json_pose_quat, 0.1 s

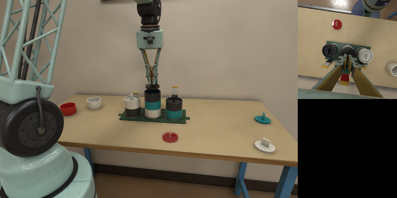R 533 -354 998, -1 -1 -100, 22 97 -1, 5. Base. Camera -392 -301 1289, 92 -3 -39, -5 -100 -3
{"arm": {"position": [0.533, -0.354, 0.998], "rotation": [0.004, -0.112, -0.994, 0.006], "gripper": 0.005}, "base": [0.000, 0.000, 0.000]}

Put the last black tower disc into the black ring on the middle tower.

{"arm": {"position": [0.536, -0.353, 0.993], "rotation": [0.000, -0.114, -0.993, 0.000], "gripper": 0.000}}
